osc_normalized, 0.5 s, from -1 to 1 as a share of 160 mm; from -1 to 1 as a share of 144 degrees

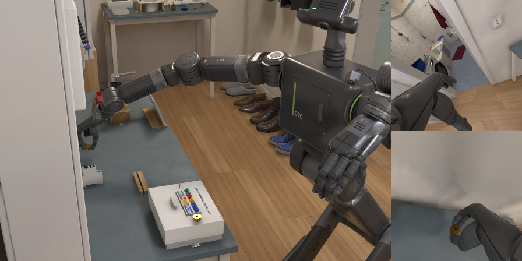R 546 -661 45, 0 1 -100, 71 -71 0, 16, tips 15 31 124, 24 62 125, 6 62 125, -9 41 57, -21 40 52. L 409 443 447, 0 0 -100, -100 0 0, 96, tips 15 12 123, 21 -106 124, 4 -106 125, -13 -107 122, -28 -104 102. Base. Camera 1104 1034 991, -47 -76 -45, -86 52 1

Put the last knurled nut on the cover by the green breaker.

[0.042, 0.343, 0.298, -0.001, 0.001, 0.197, 0.96, 0.000, 0.000, 0.000, 0.000, 0.000, 0.000, 0.000, 0.000, 0.000, -0.006, 0.007, -0.007, -0.002, 0.006, -0.005, 0.000, 0.000, 0.000, 0.000, 0.000, 0.000, -1.00, 0.000, 0.000, 0.000, 0.000, 0.000, 0.000, 0.000, 0.000, 0.000, 0.000, 0.000, 0.000, 0.000, 0.000, 0.000, 0.000, 0.000, 0.000]
